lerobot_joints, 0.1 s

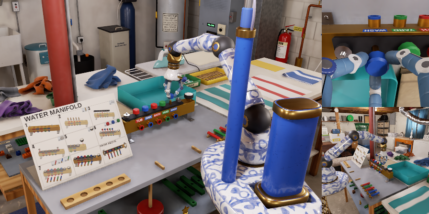R joints -7 45 18 66 -10 70 -60, 610 181 172, 0 5 -100, 11 99 5, 27, tips 0 -19 146, 20 12 146, -19 11 146. Torso joints 579. Base. Camera -983 645 856, 88 -23 -41, -24 -97 2
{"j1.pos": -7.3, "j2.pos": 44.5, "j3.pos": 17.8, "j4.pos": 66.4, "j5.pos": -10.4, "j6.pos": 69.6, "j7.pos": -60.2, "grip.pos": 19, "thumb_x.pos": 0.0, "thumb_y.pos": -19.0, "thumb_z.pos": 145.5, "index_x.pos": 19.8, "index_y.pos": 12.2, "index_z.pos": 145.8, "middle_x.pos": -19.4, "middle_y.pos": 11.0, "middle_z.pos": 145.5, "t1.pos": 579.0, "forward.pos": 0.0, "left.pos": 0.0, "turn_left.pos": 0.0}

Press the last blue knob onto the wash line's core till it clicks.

{"j1.pos": -7.3, "j2.pos": 44.9, "j3.pos": 17.7, "j4.pos": 66.9, "j5.pos": -10.5, "j6.pos": 68.8, "j7.pos": -60.1, "grip.pos": 9, "thumb_x.pos": 0.0, "thumb_y.pos": 0.1, "thumb_z.pos": 135.6, "index_x.pos": -5.1, "index_y.pos": -2.1, "index_z.pos": 130.8, "middle_x.pos": 6.5, "middle_y.pos": -2.2, "middle_z.pos": 130.5, "t1.pos": 579.1, "forward.pos": -0.1, "left.pos": 0.2, "turn_left.pos": 0.0}
